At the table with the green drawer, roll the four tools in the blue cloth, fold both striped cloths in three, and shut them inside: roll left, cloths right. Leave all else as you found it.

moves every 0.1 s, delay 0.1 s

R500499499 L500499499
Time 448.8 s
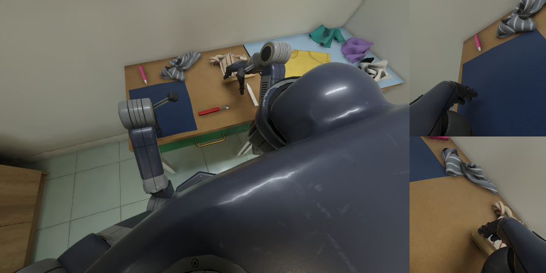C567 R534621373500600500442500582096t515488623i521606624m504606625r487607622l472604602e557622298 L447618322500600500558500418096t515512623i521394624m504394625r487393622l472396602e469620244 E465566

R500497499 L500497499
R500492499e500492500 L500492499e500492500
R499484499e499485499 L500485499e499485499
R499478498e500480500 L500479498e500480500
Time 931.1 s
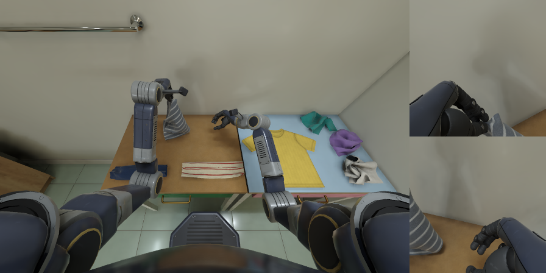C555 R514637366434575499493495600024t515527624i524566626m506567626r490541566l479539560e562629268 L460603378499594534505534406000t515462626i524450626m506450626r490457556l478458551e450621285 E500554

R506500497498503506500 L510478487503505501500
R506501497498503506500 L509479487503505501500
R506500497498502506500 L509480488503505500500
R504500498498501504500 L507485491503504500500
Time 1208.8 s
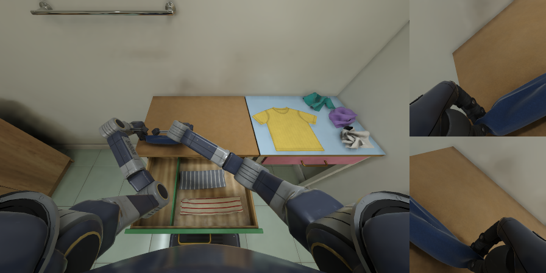C554 R467652357500600500500500600000t515537625i525551626m506552625r490543556l478542551e536613292 L412653360501600500500500400000t516464625i524449626m506449625r490457556l478458551e451625274 E500554

hold
hold
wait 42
R501497499500499500500 L500497497500499500500
R500495499501497500500 L500495493500497500500
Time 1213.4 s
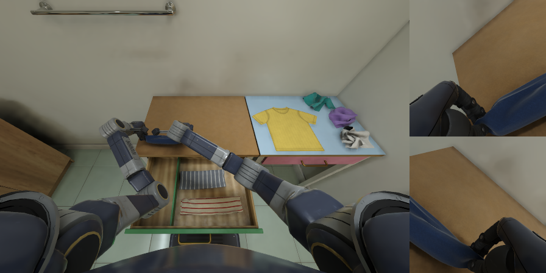C554 R467652357500600500500500600000t515537625i525551626m506552625r490543556l478542551e536613292 L412653360501600500500500400000t516464625i524449626m506449625r490457556l478458551e451625274 E500554

R499491499501494500500 L499492488500495500500
R498489498501492500500 L499490485499493500500
R497487498502491501500 L499488482499491500500e505502492
R497487498502490501500 L498487480499490500500
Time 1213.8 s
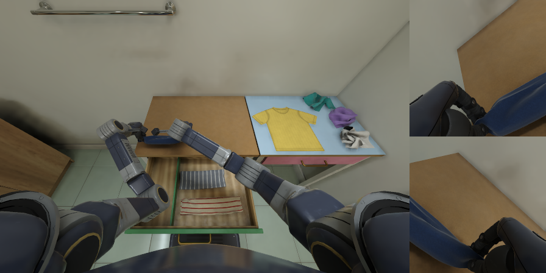C554 R467649357500600501493499600000t515537625i525551626m506552625r490543556l478542551e537613292 L412650357501600500506500400000t516464625i524449626m506449625r490457556l478458551e452626271 E500554

R496490498502490501500 L498489479499490500500
R495493497502490501500 L499492478498490500500
R495495496502490500500 L500494478498490499500
R495496495503489501500 L500496477499490499500
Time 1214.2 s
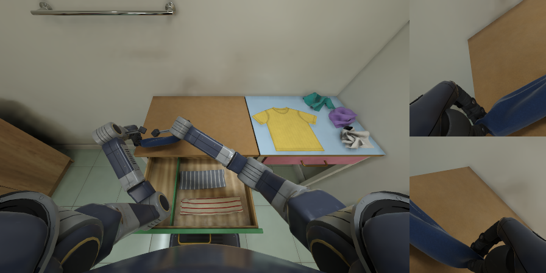C554 R464645356499600504476495597000t515537625i525551626m506552625r490543556l478542551e539613292 L411645347501600498523498403000t515464625i524449626m506449625r490457556l478458551e453628265 E500554

R495498495503489501500 L500498476499490500500
R494498496502490501500 L501498476498490500500
R494498496502490501500 L500498477498489499500
R494498496502490502500 L500498477499489499500
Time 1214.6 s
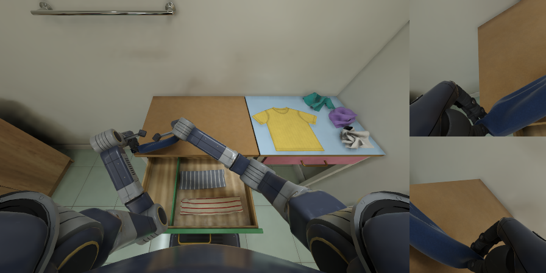C554 R461644355497600508461492592000t515537625i525551626m506552625r490543556l478542551e541614291 L411644336502600496538496408000t515464625i524449626m506449625r490457556l478458551e452630256 E500554

R494498495502490502500e507500501 L501498477498490499500
R494498495502490501500 L502498477498490499500
R494498495502490501500 L504499478499490500500
R493499494503489502500 L504499478499490500500
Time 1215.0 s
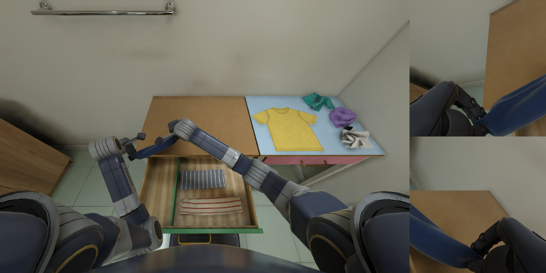C554 R458643353494599510447488584000t515537625i525551626m506552625r490543556l478542551e544615291 L411644327505600495553493415000t515464625i524449626m506449625r490457556l478458551e449631247 E500554

R493500493503489502500 L505499478498489499500
R493500493502490501500 L506500479498489499500
R493499494502490501500 L506500479498490499500
R493499495502490502500 L506499479498490499500
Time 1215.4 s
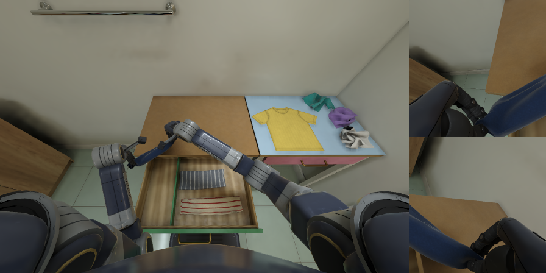C554 R455643351490599512436484575000t515537625i525551626m506552625r490543556l478542551e545615291 L412644318506600494565492424000t515464625i524449626m506449625r490457556l478458551e444631236 E500554

R493499494502490502500 L506499479498490500500
R493499493502490501500 L505500479498490500500
R494499494502490501500 L505500480499490499500
R495499495502491502500 L505499483499491499500
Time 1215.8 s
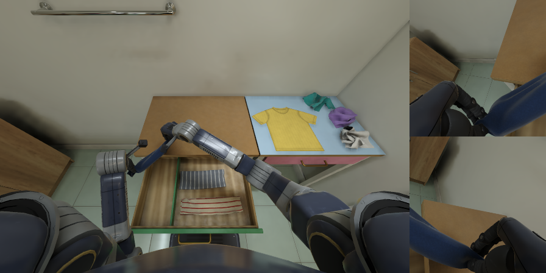C554 R451643349486598514424481562000t515537625i525551626m506552625r490543556l478542551e546615291 L415644308508599492577489437000t515464625i524449626m506449625r490457556l478458551e439630228 E500554

R496499496501494501500 L504499487499494500500
R498500497500497501500 L503499492499497500500
R499499498500498501500
hold
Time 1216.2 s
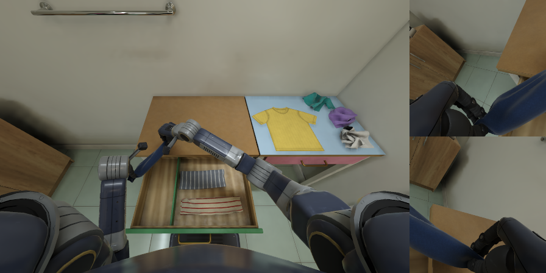C554 R448643347483598514419478554000t515537625i525551626m506552625r490543556l478542551e547614292 L417644303509599492583488445000t515464625i524449626m506449625r490457556l478458551e436628224 E500554

hold
hold
hold
hold
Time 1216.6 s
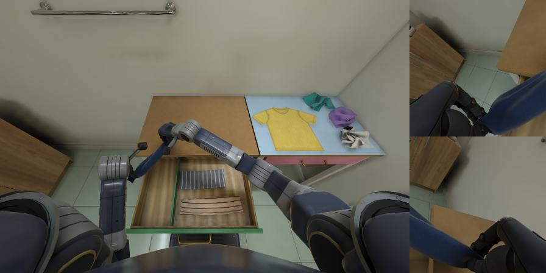C554 R448643347483598514418478553000t515537625i525551626m506552625r490543556l478542551e547614292 L417644303509599492583488445000t515464625i524449626m506449625r490457556l478458551e437628224 E500554

L500499498500499500500
hold
L501499499500500500500
hold
hold
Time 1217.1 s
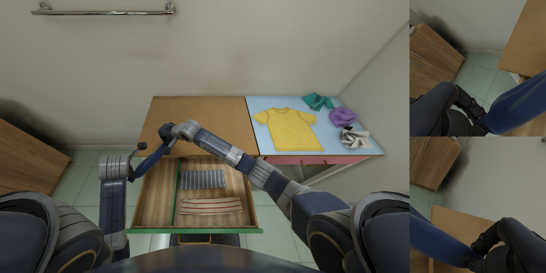C554 R448643347483598514418478553000t515537625i525551626m506552625r490543556l478542551e547614292 L417644303510599492583487446000t515464625i524449626m506449625r490457556l478458551e437628224 E500554

hold
hold
hold
hold
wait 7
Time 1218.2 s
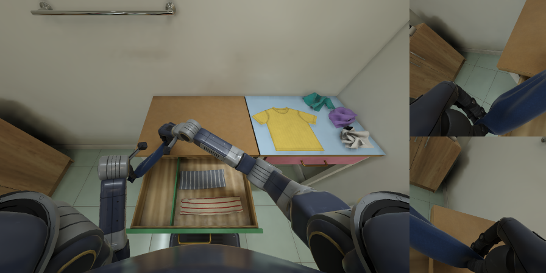C554 R448643347483598514418478553000t515537625i525551626m506552625r490543556l478542551e547614292 L417644303510599492583487446000t515464625i524449626m506449625r490457556l478458551e437628224 E500554

R499500497501499500500 L502500496500498500500
R497501494501497499500 L503501492499496500500
R493501490502493499500 L504501486498494501500e490496491
R490501488503491500500 L506502481498492501500e488494487
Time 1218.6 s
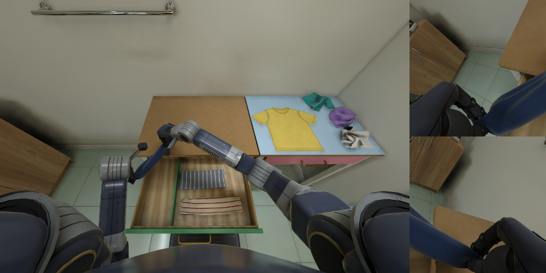C554 R447644346483598514416478550000t515537625i525551626m506552625r490543556l478542551e547614292 L417644300510599491585487450000t515464625i524449626m506449625r490457556l478458551e436628223 E500554

R489502486503490500500 L506502479498491501500e491495487
R489502485503490500500 L507502478497490500500e493495489
R489502486503490500500 L507502478497489500500e493495491
R489502486502489500500 L507502478497490501500e494495491
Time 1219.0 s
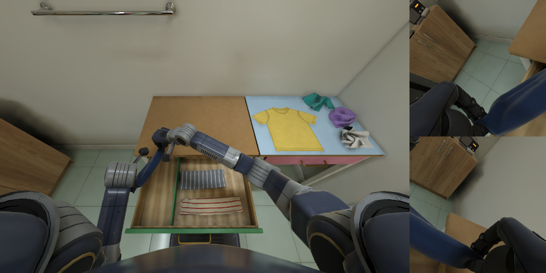C554 R442645340481597516410476536000t515538625i525551626m506552625r490543556l478542551e546614293 L420646291510599489592486463000t515464625i524449626m506449625r490457556l478458551e431625217 E500554

R489503486502489500500 L507503479497490501500e495496491
R490504486503490500500 L507504480497490501500
R491508486504490500500 L507507482497491500500
R491511486504491500500 L508510484496491500500
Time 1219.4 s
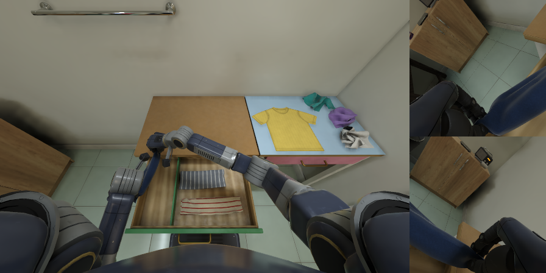C554 R437647334479596517405476519000t515538625i525551626m506552625r490543556l478542551e544613294 L423648282511599486597487478000t515464625i524449626m506449625r490457556l478458551e428623213 E500554

R492514486504491500500 L509513485495491500500
R492515487504491500500 L509515486496491501500e508500496
R492516488504491499500 L509515487496491501500e515501495
R493515487504492499500 L508514488496492500500e517501496
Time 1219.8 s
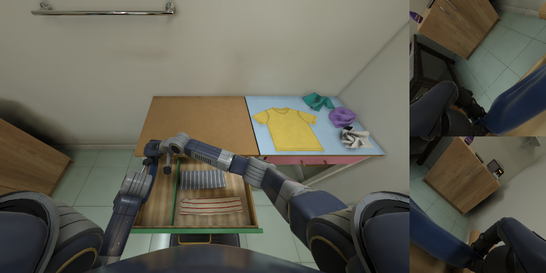C554 R432654329477595519403476504000t515538625i525551626m506552625r490543556l478542551e543613294 L427654276512598482599487493000t515464625i524449626m506449625r490457556l478458551e429622210 E500554

R495516490503494500500 L507515490496493500500e511500496
R497517493502495500500 L506516491497495500500e504499497
R498517496 L503517494
R500518498 L501518497500499500500
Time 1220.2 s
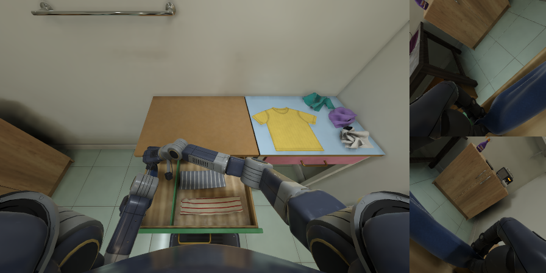C554 R430661325476595521403477494000t515538625i525551626m506552625r490543556l478542551e540613293 L429661272514597478599487503000t515464625i524449626m506449625r490457556l478458551e434622208 E500554

R501519499 L501519499
R501519499501500501500 L501519499
R502518500e498501499 L501518499500500500500
R502516500 L502517499
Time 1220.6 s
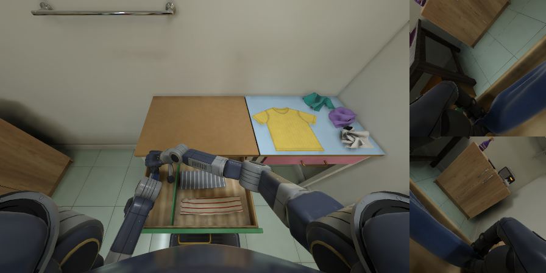C554 R430670325476594522403476494000t515538625i525551626m506552625r490543556l478542551e539614291 L429670272514597478599486504000t515464625i524449626m506449625r490457556l478458551e434621207 E500554

R503513500 L503514500
R504512499 L503512499
R504511499 L504511499
R505510499 L505510499
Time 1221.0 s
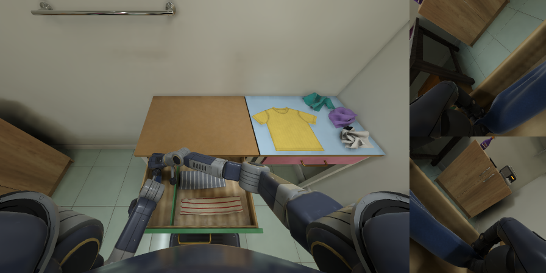C554 R431677325475594522403476494000t515538625i525551626m506552625r490543556l478542551e539615290 L430676272514597478599486504000t515464625i524449626m506449625r490457556l478458551e434621207 E500554

R505510499 L505510499
R505510499 L505509499
R503507499 L504507499
R502503500 L502504499
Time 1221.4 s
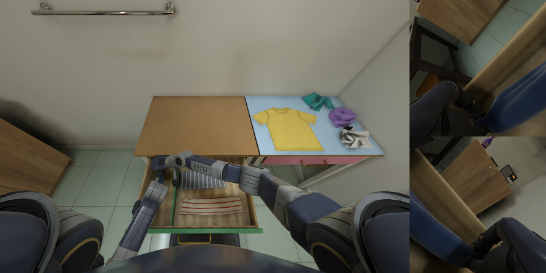C554 R433681325475594522403476494000t515538625i525551626m506552625r490543556l478542551e539616289 L432681272514597478599487504000t515464625i524449626m506449625r490457556l478458551e434621207 E500554

R501501500 L501501500
R501500499 L501500500
hold
hold
hold
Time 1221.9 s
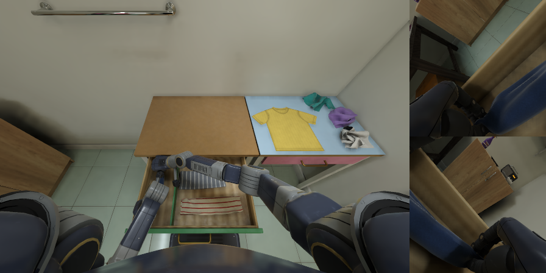C554 R433682325475594522403476494000t515538625i525551626m506552625r490543556l478542551e538616288 L432682272514597478599486504000t515464625i524449626m506449625r490457556l478458551e434621208 E500554

R501500499500500499500 L501500499
R501501499 L501501499
R502502499500500499500 L502503499499500499500
R503503500500501498500 L502504500
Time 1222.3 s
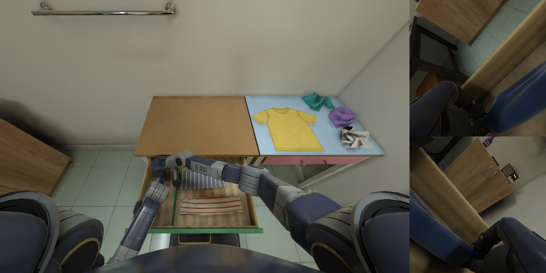C554 R433683325476595522403477494000t515538625i525551626m506552625r490543556l478542551e538616289 L432682272514597478599486504000t515464625i524449626m506449625r490457556l478458551e434621208 E500554

R504505500500501497500 L502505500500499499500
R503505499500500497500 L503505500500499498500
R503505499500500497500 L503505500
R504505499500501497500 L503505500499500499500
